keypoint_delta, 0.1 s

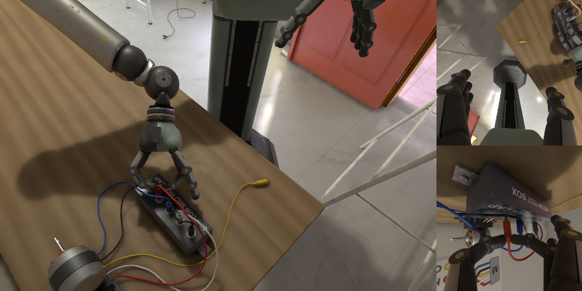R -85 559 311, 3 56 -83, 100 -2 3, 6, tips 0 -14 129, 23 78 145, 0 10 131, -23 77 146. L 212 288 484, 0 100 0, -100 0 -7, 126, tips 0 76 145, 23 -74 147, 0 -74 147, -23 -74 147. Base. Camera 634, 6 78 62, 100 -7 0

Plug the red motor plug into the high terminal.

R500503500507500500494500500t500509494i500500500m500487492r500500500 L500500500500500500500500500 B500500500
